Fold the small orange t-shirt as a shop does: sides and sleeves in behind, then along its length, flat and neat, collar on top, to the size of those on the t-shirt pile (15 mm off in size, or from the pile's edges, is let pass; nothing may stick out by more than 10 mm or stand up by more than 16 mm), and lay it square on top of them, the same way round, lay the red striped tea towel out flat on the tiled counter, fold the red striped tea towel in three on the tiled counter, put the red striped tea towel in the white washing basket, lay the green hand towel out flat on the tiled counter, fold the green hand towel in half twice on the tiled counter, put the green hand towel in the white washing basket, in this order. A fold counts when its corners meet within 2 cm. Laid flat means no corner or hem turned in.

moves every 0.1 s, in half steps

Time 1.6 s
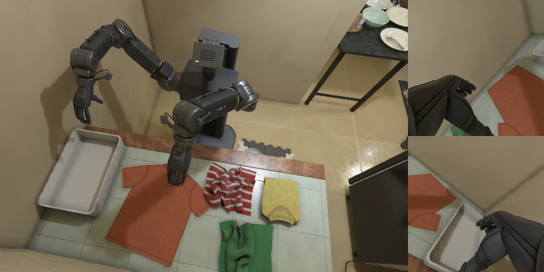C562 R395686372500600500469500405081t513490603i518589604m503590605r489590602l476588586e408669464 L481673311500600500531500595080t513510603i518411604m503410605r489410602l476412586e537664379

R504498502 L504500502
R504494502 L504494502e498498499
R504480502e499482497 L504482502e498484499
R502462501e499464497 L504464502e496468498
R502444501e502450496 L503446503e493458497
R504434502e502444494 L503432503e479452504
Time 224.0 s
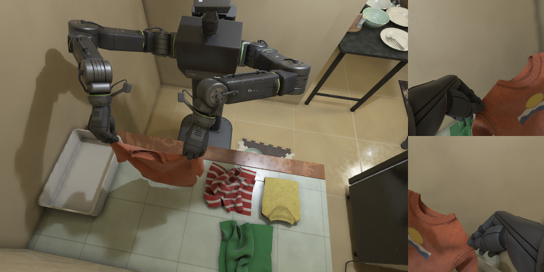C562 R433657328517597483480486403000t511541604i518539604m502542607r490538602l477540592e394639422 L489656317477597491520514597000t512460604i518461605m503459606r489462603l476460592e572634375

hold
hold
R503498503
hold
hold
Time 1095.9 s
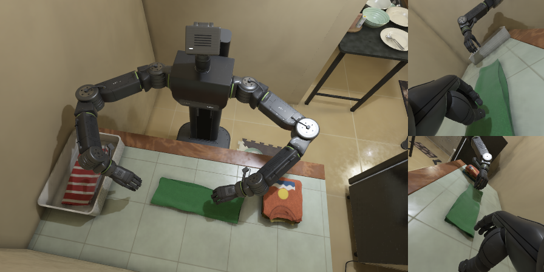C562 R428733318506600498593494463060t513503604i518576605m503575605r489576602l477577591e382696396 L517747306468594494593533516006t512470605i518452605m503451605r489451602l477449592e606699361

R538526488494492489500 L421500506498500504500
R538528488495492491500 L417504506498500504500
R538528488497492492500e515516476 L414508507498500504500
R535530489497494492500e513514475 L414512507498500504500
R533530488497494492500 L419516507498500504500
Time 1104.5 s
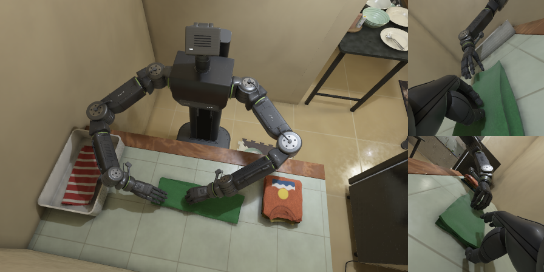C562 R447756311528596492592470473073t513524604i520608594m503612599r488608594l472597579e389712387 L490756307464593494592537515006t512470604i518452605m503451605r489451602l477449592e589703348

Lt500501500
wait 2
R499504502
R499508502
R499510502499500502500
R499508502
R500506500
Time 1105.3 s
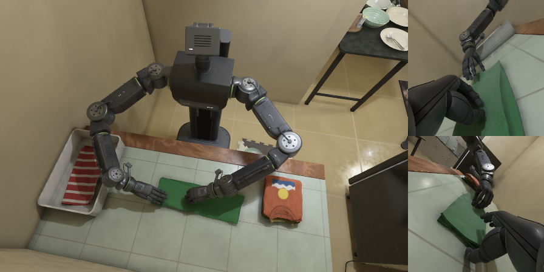C562 R447757310528596492592471473073t513524604i520608594m503612599r488608594l472597579e389713387 L490756307464593494592537515006t512470604i518452605m503451605r489451602l477449592e589703348

R502504501
R506500501
R511500500t500500499
R515500500t501499499
R515500500
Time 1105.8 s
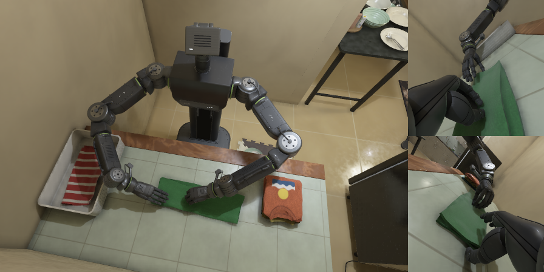C562 R448758310528596492592471473073t514524603i520608594m503612599r488608594l472597579e389713387 L490756307464593494592537515006t513470604i518452605m503451605r489451602l477449592e589703348

Rt499499500
R506498501t497499500
R504498502t499500500
Rt502499500 Lt500501501
Rt501500500
Rt499500500
hold
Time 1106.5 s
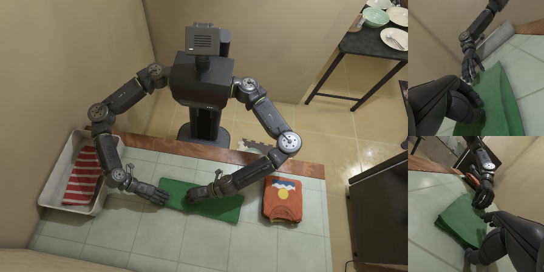C562 R449758310528596492592471473074t513523603i520608594m503612599r488608594l472597579e390713386 L490756307464593494592537515006t513470605i518452605m503451605r489451602l477449592e589703348

Rt498500500
hold
R505500504
R507500505 Lt500501500
R509500504t501500500
R509498504501498498500t504499500
R510498502499498497500t508499500e505494493 Lt500501500
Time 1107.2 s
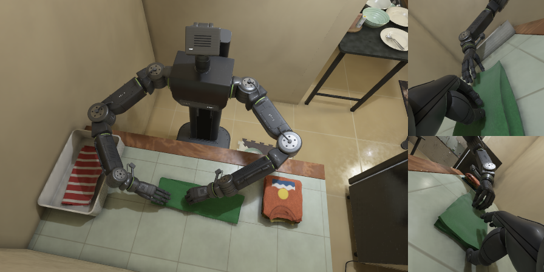C562 R450758310528596492592471473074t512523603i520608594m503612599r488608594l472597579e390713386 L490756307464593494592537515006t513470605i518452605m503451605r489451602l477449592e589703348

R510496502t509498500e504496495
R510496502499500497500
R509494504t497500499
R507494503499500497500t492501499
R506492502499500497500
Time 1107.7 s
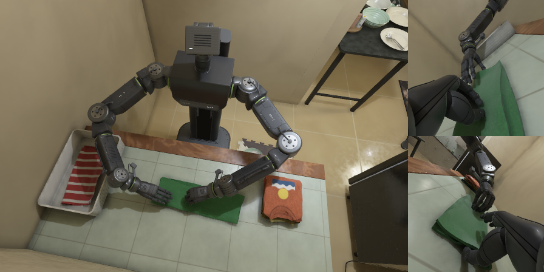C562 R452757310529595492592469474075t518522603i520608594m503612599r488608594l472597579e390713386 L490756307464593494592537515006t513470605i518452605m503451605r489451602l477449592e588702348

R506492502t495501500
R506492502499500497500
R506492501
R504492502
Lt500501500
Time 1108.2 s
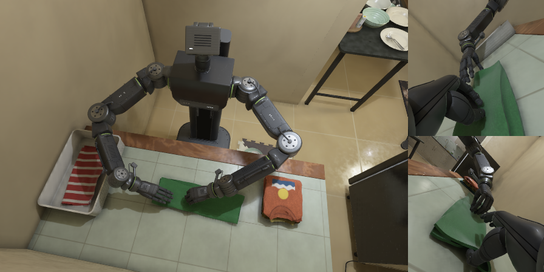C562 R454756310531595491591468474074t511523603i520608594m503612599r488608594l472597579e390713386 L490756307464593494592537515006t513470605i518452605m503451605r489451602l477449592e588702348

hold
hold
R504498506499500497500
R507500509
R507500514500502496500
R507500514500502496500
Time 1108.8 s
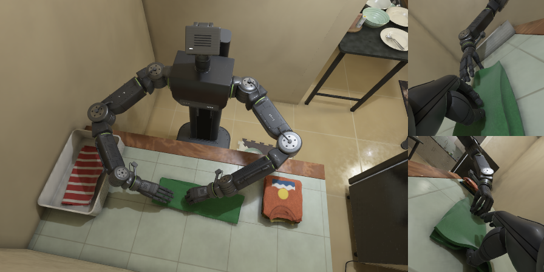C562 R454756311532594491590466474074t511523603i520608594m503612599r488608594l472597579e389713387 L490756307464593494592537515006t513470604i518452605m503451605r489451602l477449592e588702348

R507500514498500495500
R507500514498500495500
R507500514498500495500
R510500513500500496500
R510500513500500496500
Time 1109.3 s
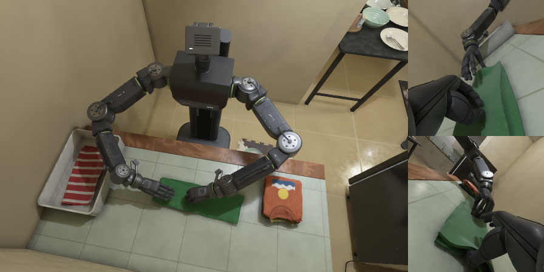C562 R456756314535593489589463474074t511523603i520608594m503612599r488608594l472597579e388715389 L490756307464593494592537515006t513470604i518452605m503451605r489451602l477449592e588702348

R510500513498500495500
R510500513498500495500
R508500512498500495500
hold
R504498506
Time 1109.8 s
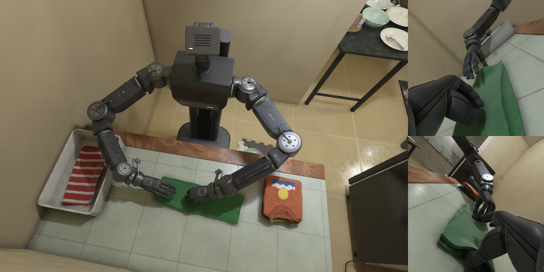C562 R458756316539591489588459474074t511523603i520608594m503612599r488608594l472597579e387716390 L490756307464593494592537515006t513470604i518452605m503451605r489451602l477449592e588702348

R503498503
hold
hold
R498494499 Lt500501501
R495490496501500503500
R493488491502500505500
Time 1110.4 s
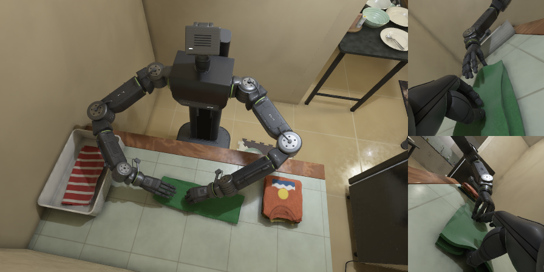C562 R457755316539592489588460474074t511523603i520608594m503612599r488608594l472597579e387716390 L490756307464593494592537515006t513470605i518452605m503451605r489451602l477449592e588702348

R493488491
R495486491500500504500 Lt500501500
R499484493500500504500
R501484492502500505500
R501486492502500505500
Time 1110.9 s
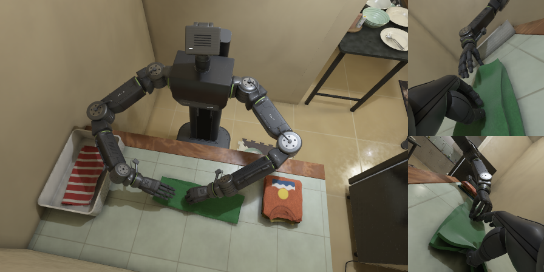C562 R456752313535593490589463474074t511523603i520608594m503612599r488608594l472597579e388713388 L490756307464593493592537515006t513470605i518452605m503451605r489451602l477449592e588702348

R503484493500500504500 Lt500501500
R505486493500500504500
R504490495e507488488
R503494499
hold
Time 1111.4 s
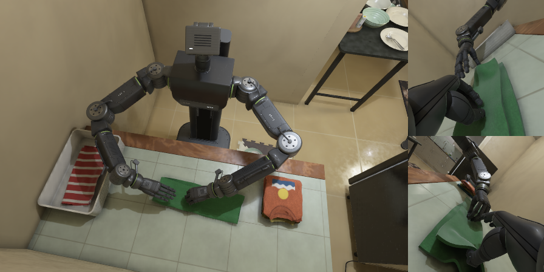C562 R457750312533594491590466474074t511523603i520608594m503612599r488608594l472597579e389711386 L490756307464593494592537515006t513470605i518452605m503451605r489451602l477449592e588702348

hold
hold
R497504503
R492508503501500503500
R489512504
R485510504500500504500
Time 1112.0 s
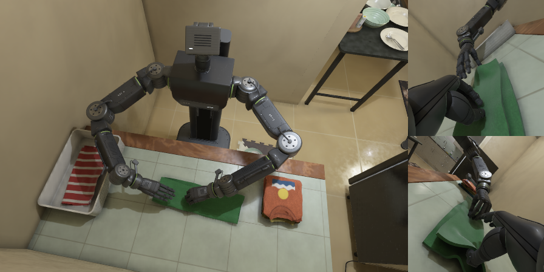C562 R456752312532594491590467473074t511523603i520608594m503612599r488608594l472597579e389711387 L490756307464593494592537515006t513470605i518452605m503451605r489451602l477449592e588702348

R482508506
R477506508500500504500
R475504509
R475504509501500503500
R476506509501500503500
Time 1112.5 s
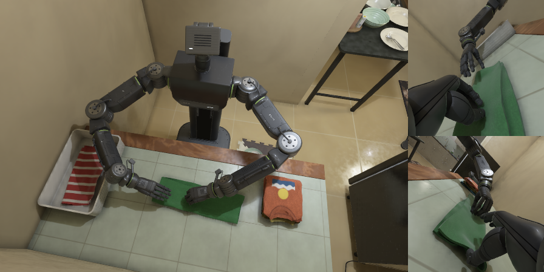C562 R451754313530595491591469473074t511523603i520608594m503612599r488608594l472597579e387711389 L490756307464593494592537515006t513470605i518452605m503451605r489451602l477449592e588702348

R478508510
R483510510501500503500
R490514509501500503500
R497516507
R502516505
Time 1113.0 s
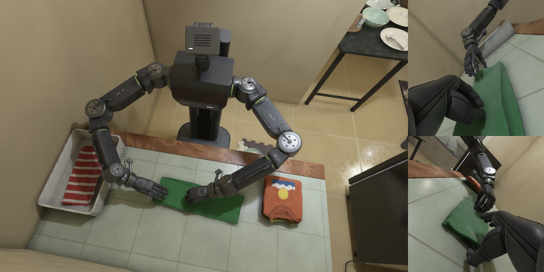C562 R448756315528596492592470473074t511523603i520608594m503612599r488608594l472597579e386712390 L490756307464593494592537515006t513470605i518452605m503451605r489451602l477449592e588702348

R505510504
hold
hold
hold
R506500507498500499500
R509500510497500497500
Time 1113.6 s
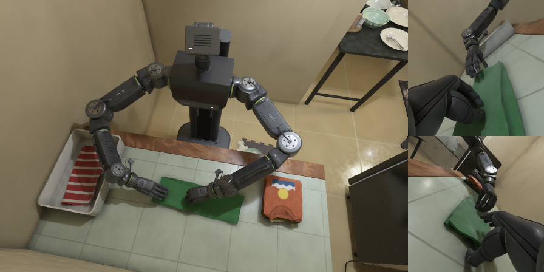C562 R448758315528596492592470473074t511523603i520608594m503612599r488608594l472597579e386713391 L490756307464593494592537515006t513470605i518452605m503451605r489451602l477449592e588702348

R513500510498500495500
R512500507497500492500
R512500503497500492500e503506497
R511500500497500492500e503506497 Lt500501500
R509498499497500492500e504506495
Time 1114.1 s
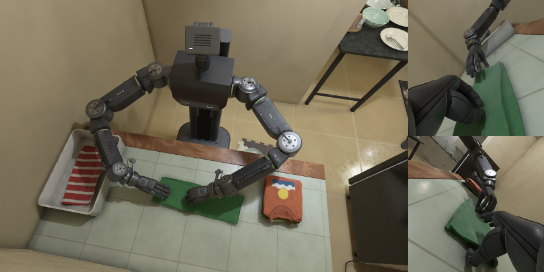C562 R451758316533594490590465474074t511523603i520608594m503612599r488608594l472597579e386714392 L490756307464593494592537515006t513470604i518452605m503451605r489451602l477449592e588702348

R509498499499500493500
R509498499499500493500t502499500
R511498500497500492500t501500500
R511498500498500490500
R513498501497500492500t499500500
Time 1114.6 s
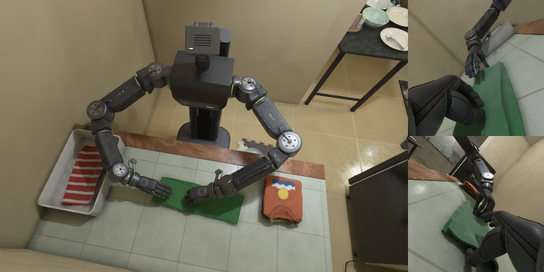C562 R453758316538592488588460474074t512523603i520608594m503612599r488608594l472597579e386716392 L490756307464593494592537515006t513470604i518452605m503451605r489451602l477449592e588702348

R512498498497500492500
R513498499497500492500
R512498498499500493500
R511498500499500493500
R508498501
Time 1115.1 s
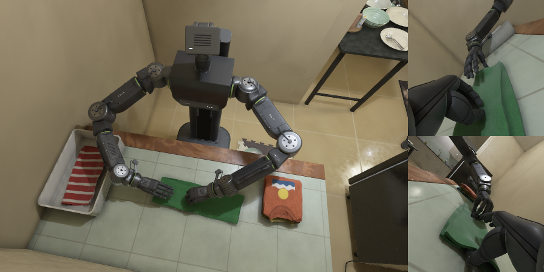C562 R455757315543589487586455475074t511523603i520608594m503612599r488608594l472597579e387718391 L490756307464593494592537515006t513470604i518452605m503451605r489451602l477449592e588702348

hold
hold
hold
R502492501
R502484501
R501480503499500497500
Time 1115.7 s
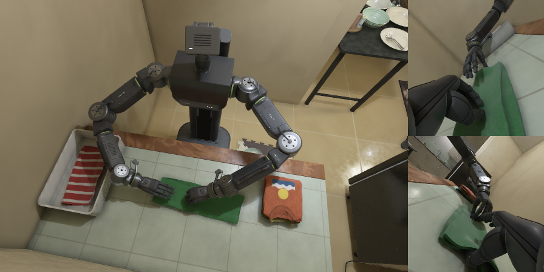C562 R456756315544589487585454475074t511523603i520608594m503612599r488608594l472597579e387718391 L490756307464593494592537515006t513470604i518452605m503451605r489451602l477449592e588702348

R499482502
hold
R497494503
R492500503
R489502504
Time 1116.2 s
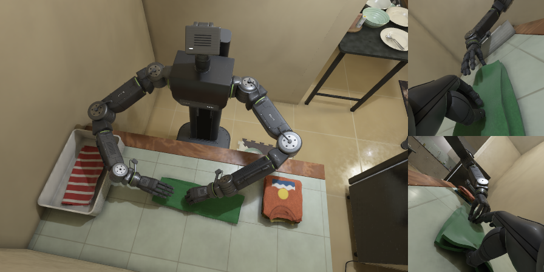C562 R456754315545588487585453475074t511523603i520608594m503612599r488608594l472597579e387718392 L490756307464593494592537515006t513470604i518452605m503451605r489451602l477449592e588702348

R489506504
R492508503501500503500
R495512502
R497514503
hold
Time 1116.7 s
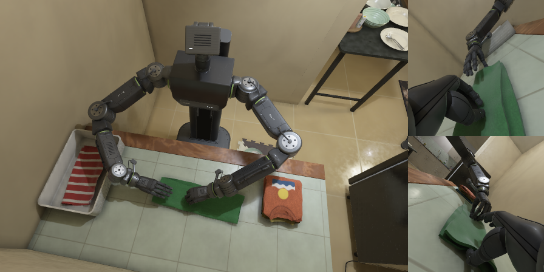C562 R454756315545589487585454475074t511523603i520608594m503612599r488608594l472597579e387719392 L490756307464593494592537515006t513470604i518452605m503451605r489451602l477449592e588702348

R501504503499500502500
Lt499501501
hold
hold
hold
Ri499494504m500492504r500495503l502497503 Lt500501500
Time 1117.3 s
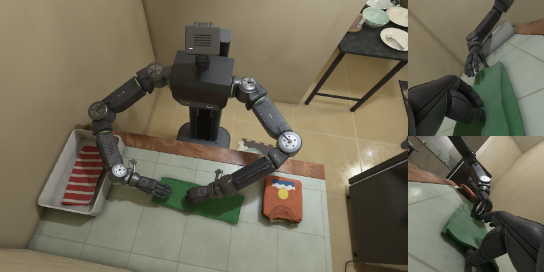C562 R454757315544589487585454475074t511523603i520607594m503612599r488608594l472597579e387719392 L490756307464593494592537515006t512470605i518452605m503451605r489451602l477449592e588702348

Ri498490506m500485507r502486507l503495504
Ri499486507m500485506r501485507l501493505
Ri499486507m500484505r501485506l501489507
Ri500485505m500484503r500485504 Lt500501500
Ri500487504m500485502r500488502l501492504
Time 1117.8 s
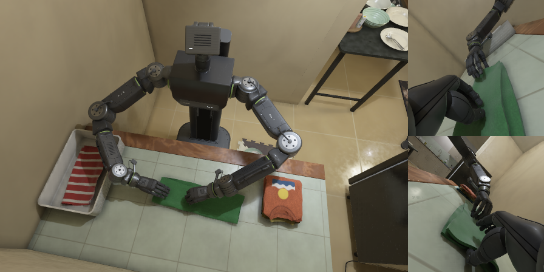C562 R454757315544589487585454475053t511523603i518589604m503588607r489587603l475585587e387719392 L490756307464593494592537515006t512470605i518452605m503451605r489451602l477449592e588702348

Ri500497501m500489501r500491501l502491504
Ri500506498m500492499r500494500l502492503 Lt500501500
Ri500507498m500495498r500494499l501494502
Rm500496498l501497501
Rm500497498r500496499 Lt500501500
hold
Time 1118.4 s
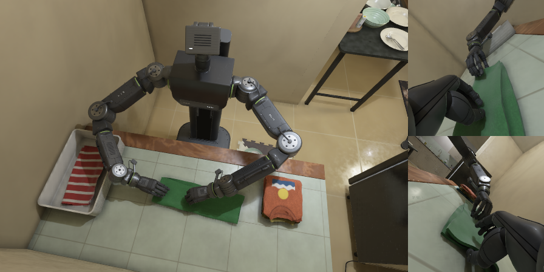C562 R454757315544589487585454475043t511523603i518585606m503573605r489573603l477575592e387719392 L490756307464593494592537515006t513470604i518452605m503451605r489451602l477449592e588702348

hold
R502498501502498505500
R504500502503498512500
R504500500506500518500e505474483
R506500501506500522500
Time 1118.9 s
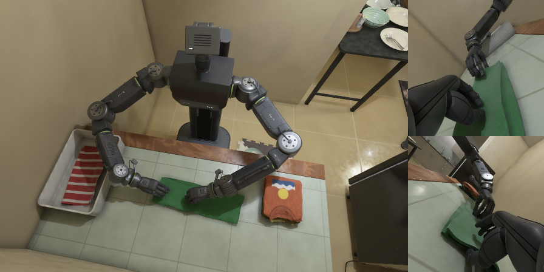C562 R454758315538592489588461475043t511523603i518585606m503573605r489572602l477574592e387717391 L490756307464593494592537515006t513470604i518452605m503451605r489451602l477449592e588702348

R506500501507500525500
R506500501509500525500
R506500501509500525500
R506500501507500525500
R508498501506500522500
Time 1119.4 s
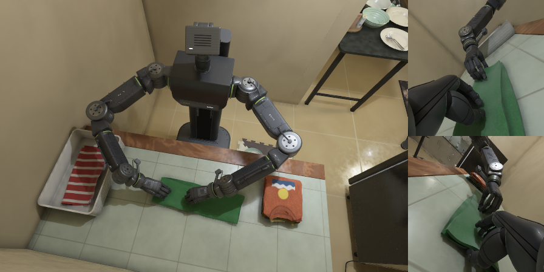C562 R455758315521598495594479473043t511523603i518585605m503573605r489572602l477574592e389710387 L490756307464593494592537515006t513470604i518452605m503451605r489451602l477449592e588702348

R506498502505500519500
hold
R501500503501500507500
hold
hold
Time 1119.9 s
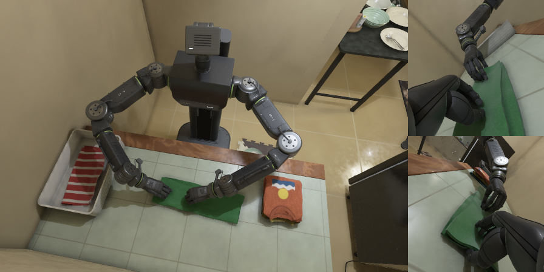C562 R455758315514599496595486473043t511523603i518586605m503573605r489572602l477574592e390707385 L490756307464593494592537515006t513470604i518452605m503451605r489451602l477449592e588702348

R502498501
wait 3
Rt502498502i500496500m500495501r500495500l500494500
R504500502i500491500m500489501r500489500l500489500
R506498501499500497500t501499501i500492499m500488500r500488500l500489500
R508498501i500494498m500489499l500491500
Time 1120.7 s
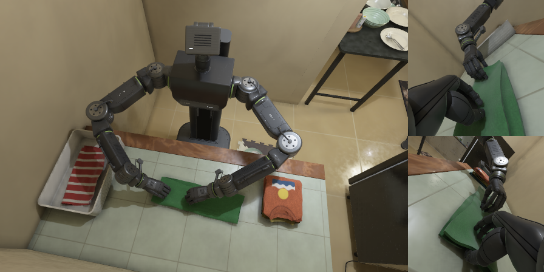C562 R456758315514599496595486473037t512521604i518577606m503564606r489563603l477564592e390707384 L490756307464593494592537515006t513470604i518452605m503451605r489451602l477449592e588702348

R508500501499500497500t500501500i500493499m500494499r500494500l500496500 Lt500501501
R507500499499500497500i500488500m500495500l500497500e504498495
R507500499499500497500i500487500
R507498499499500497500i500488500
R508498501499500497500t501507499i500498500m500497499
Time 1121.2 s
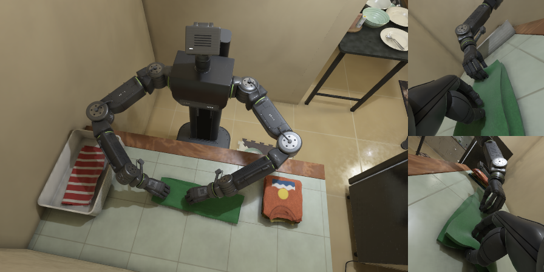C562 R457758315516599496595483473024t512522604i518560605m503557605r489557602l477559592e391707384 L490756307464593494592537515005t513470605i518452605m503451605r489451602l477449592e588702348

R508498501499500497500t502521493i499493498m500493498r500498500l500498500
R508500501499500497500t504531487i499487497m500490497
R506500501499500497500t502520492i500490498m500492498r500498500l500497500
R504500500t501508497i500496499m500494498r500497500l500497500
Rt500503500i500498500m500494499r500497500l500497500 Lt500502500
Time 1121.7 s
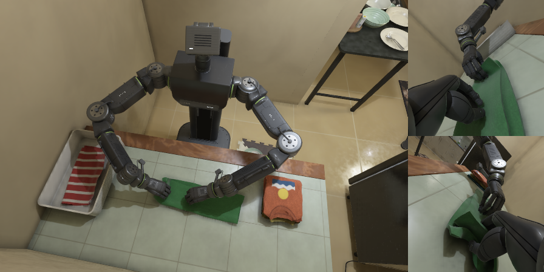C562 R459758314518598495594481473005t514537601i517556604m503554605r489554602l477556592e391708384 L490756307464593493592537515005t513469605i518452605m503451605r489451602l477449592e588702348

Rt499500500i500499500m500495499r500497500l500497500
Rt499499501i500501501
Rt499498501i500501500m501496500r500498500l500498500
Rt499498501i500502500m501497500
Rt499498501
